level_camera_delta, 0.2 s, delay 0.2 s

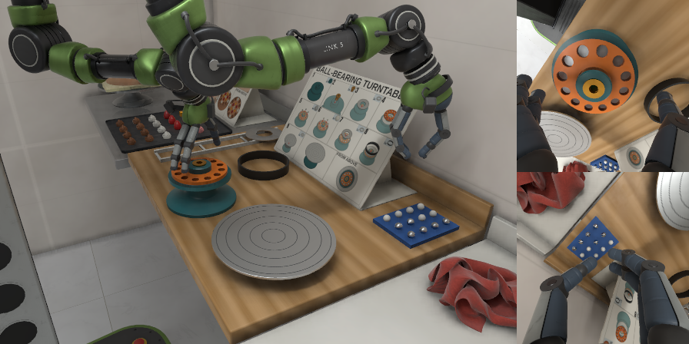R 312 321 738, 0 100 0, -98 0 18, 16, tips 0 -17 145, 12 16 147, -12 16 147. L -141 405 899, -1 100 -1, 39 1 92, 126, tips 0 86 139, 12 -96 133, -12 -88 138. Base. Camera 522, 0 45 89, 100 0 0

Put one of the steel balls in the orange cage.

R500500500500500500501t500500501i500500500m500500500 L497448587501482500500t500504498i500505502m500499498 B500500500
